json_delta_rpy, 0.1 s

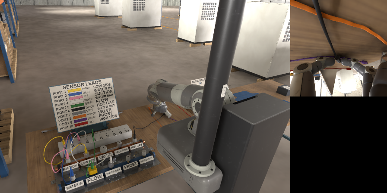R 786 -363 10, 22 -58 -78, 97 21 12, 15, tips 0 -22 158, 30 125 157, 0 17 160, -30 125 157. Base. Camera -364 541 898, 76 -47 -45, -51 -86 3

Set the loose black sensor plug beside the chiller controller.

{"arm": {"grip": 0.09, "middle": {"middle_x": 0.0, "middle_y": -2.7, "middle_z": 0.1}}}
